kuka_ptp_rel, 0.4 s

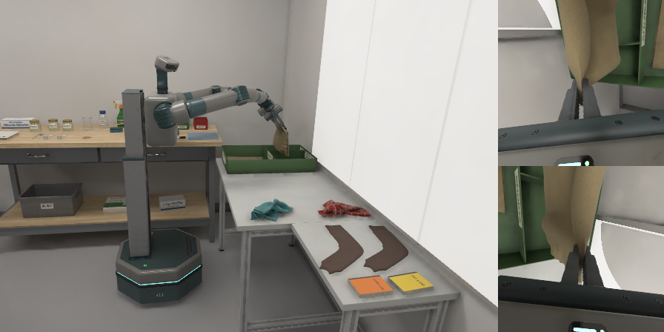R joints 107 -3 -112 60 80 -63 -18, 849 80 1062, 62 -2 -79, 79 -3 62, 8. L joints 99 39 -95 82 70 -64 -43, 856 273 1061, 62 -2 -79, -79 3 -62, 8. Torso joints 684. Base. Camera 130 -2110 1536, 21 93 -31, 98 -20 4

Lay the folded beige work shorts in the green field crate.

R: PTP_REL {A1 -1.48, A2 0.84, A3 -1.35, A4 4.90, A5 -3.53, A6 0.79, A7 5.62}
R: GRIP(5.0)
L: PTP_REL {A1 -1.82, A2 1.68, A3 -1.84, A4 4.13, A5 -3.19, A6 1.89, A7 4.07}
L: GRIP(4.6)
